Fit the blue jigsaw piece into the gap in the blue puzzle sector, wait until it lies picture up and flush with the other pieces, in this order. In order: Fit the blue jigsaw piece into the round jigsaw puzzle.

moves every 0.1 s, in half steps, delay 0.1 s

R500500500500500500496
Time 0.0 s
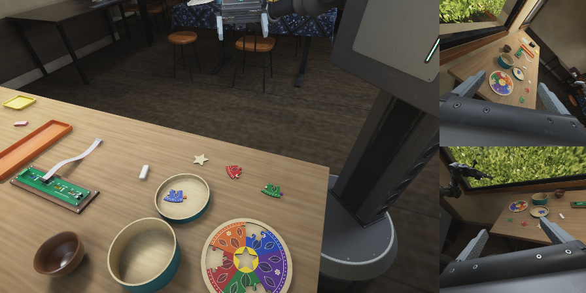C544 R515553415501535406400501499110e538567524 L552554268411536528512460591110e660568244

R495504491500504500500
R489510478501508498491
R481516464505514494500
R475520455507522494500
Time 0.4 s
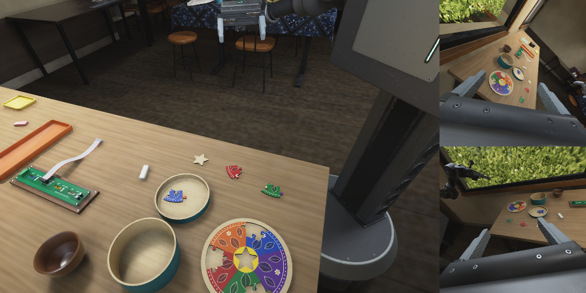C544 R514554412498535406400502503101e537567523 L552554268411536528512460591110e660568244

R479516462505522494500e467488478
R490508480e493464510
Re512442534
Re520436540
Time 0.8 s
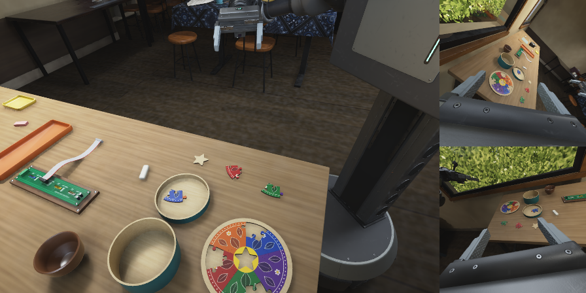C544 R510557405489538408401505514101e531565519 L552554268411536528512460591110e660568244

Re518438534
Re514442527
Re509448518
Re509454516
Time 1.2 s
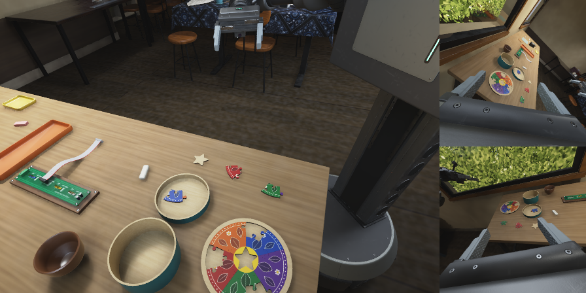C544 R510557406489538408401505514101e534552526 L552554268411536528512460591110e660568244

Re508460512
Re507464510
Re504468505
Re504472505
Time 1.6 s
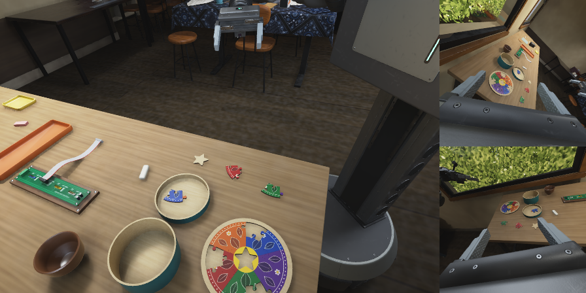C544 R511557406489538408401505514101e535544528 L552554268411536528512460591110e660568244

Re504476505
hold
Re501482504
hold
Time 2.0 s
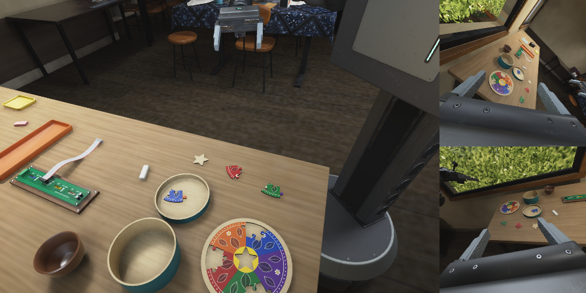C544 R511557406489538408401505514101e536539529 L552554268411536528512460591110e660568244

R498498501e501480504
R498502499500502500493e499482502
R489506484501510498500e480488489
R482516466505520494500e454498470
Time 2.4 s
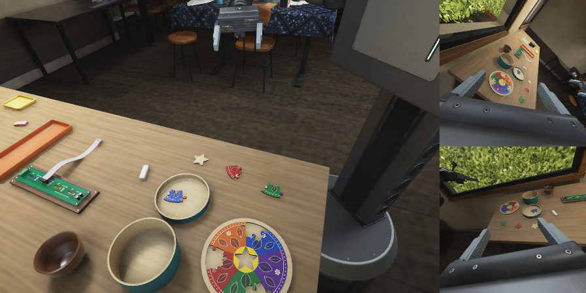C544 R510557405488538408401505515100e536536530 L552554268411536528512460591110e660568244

R478518459506522492500e442486457
R485512471505516494500e463472471 Le502500499
Re488468489
hold
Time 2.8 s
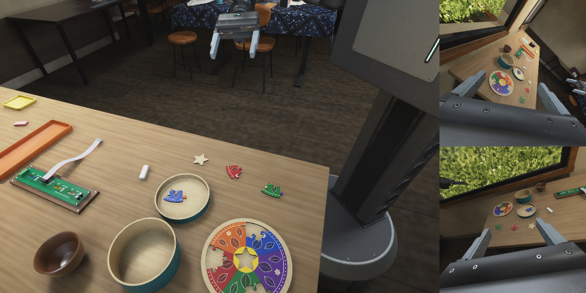C544 R506560399478542412404508527094e528533523 L552554268411536528512460591110e660568244

Re502480501 Le502500499
Re502478499
Re502476499
hold
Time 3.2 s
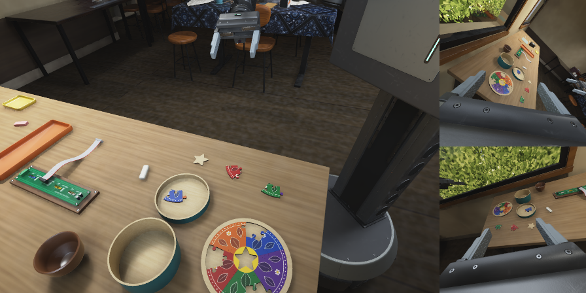C544 R507560399478541412404508528094e528528523 L552554268411536528512460591110e660568244

Re502478499
hold
Re501474498
Re501474498
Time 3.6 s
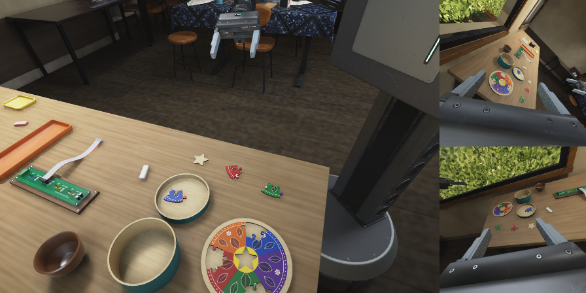C544 R507560399478541412404508527094e528525523 L552554268411536528512460591110e660568244

Re501474498
Re501478496
R499500498500500500493e498472492
R490508480501510498500e474438462
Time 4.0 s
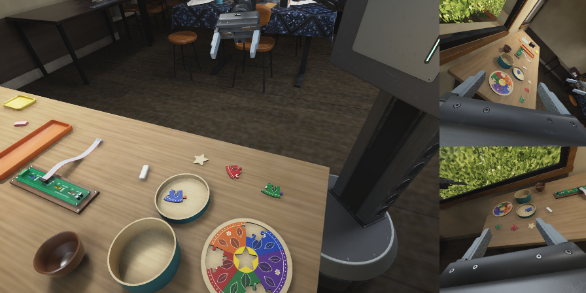C544 R507560399478541412404508528094e529520522 L552554268411536528512460591110e660568244

R478518461507522494500e448394413
R468526447510532491500e433390382
R464530442510538491494e431422368
R465532437509540489487e431444355
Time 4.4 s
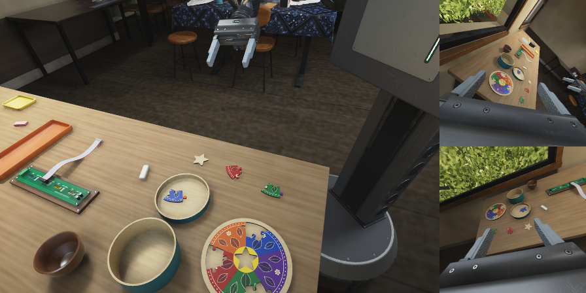C544 R502564391467547418410511543081e520503508 L552554268411536528512460591110e660568244

R465532437507540490500e441446338
R465530435507538490493e458438320
R467532435510538491500e481432304
R464530433510540491493e502438291
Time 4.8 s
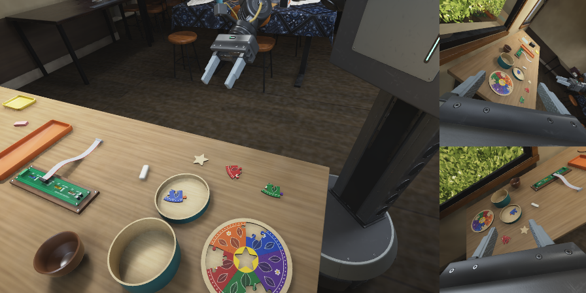C544 R495570379450554432426514566067e508491477 L552554268411536528512460591110e660568244

R465532435509540489500e517458299
R463532438509540489493e522484323
R462534440509540489500e518514347
R462536440509542489494e509540372
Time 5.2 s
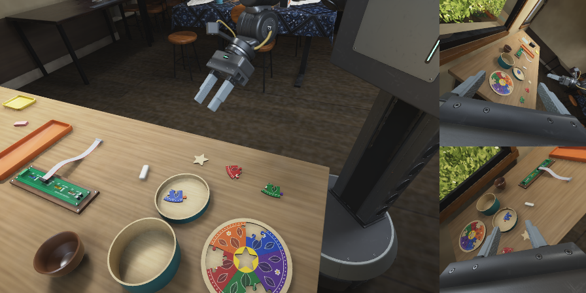C544 R487577365439562451447514584053e510483439 L552554268411536528512460591110e660568244

R462536440509542489500e502556391
R464538442511542488496e508556398
R463540444511540488500e519552399
R463542444509540489500
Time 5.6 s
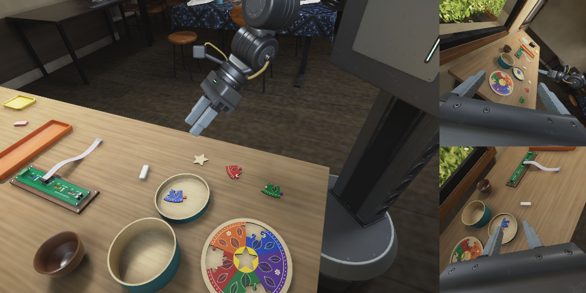C544 R480584353433569473473511596043e511492416 L552554268411536528512460591110e660568244

R464542446509540489500
R464546448509540489500
R463550452509540489500e530598410
R467552458509538489500
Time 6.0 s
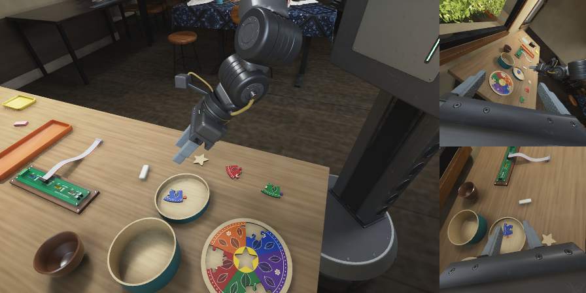C544 R472593342434575496501506600043e517504397 L552554268411536528512460591110e660568244

R472550467507532490500
R475542472505524494500e548602434
R480536481501514498500e530596460
R485534485499504498500e515588481 Le498500501
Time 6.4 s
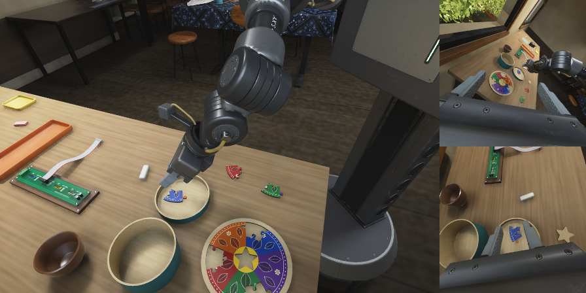C544 R467602334439578512521501598043e526524381 L552554268411536528512460591110e660568244

R485532498499502498500e507574494 Le501500502
R488532508502502499500e502550499
R491524511502502499500e501528504
R495510504e499512504
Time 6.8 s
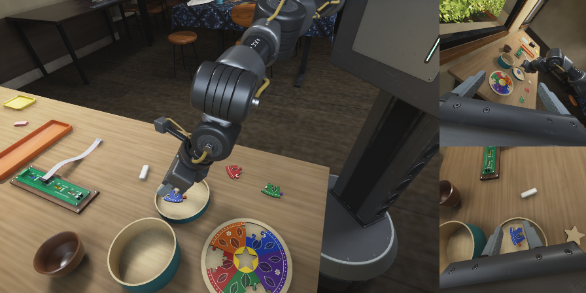C544 R464608334440579514522500597043e528539378 L552554268411536528512460591110e660568244

R499504502e497506505
Re501502502
hold
hold
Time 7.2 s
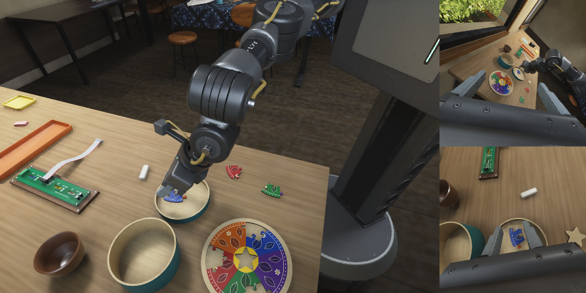C544 R464609334440579514523500597043e528541378 L552554268411536528512460591110e660568244

R500500500500500500500
R498508501
R499518502
R501524502
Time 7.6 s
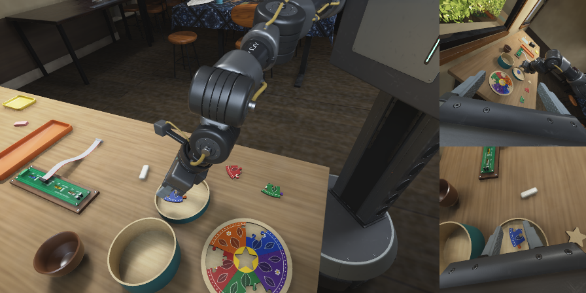C544 R464609334440579514523500597043e528541378 L552554268411536528512460591110e660568244

R499526502
R498524501e501520502
R500522500e499518504
R501518502e499514504
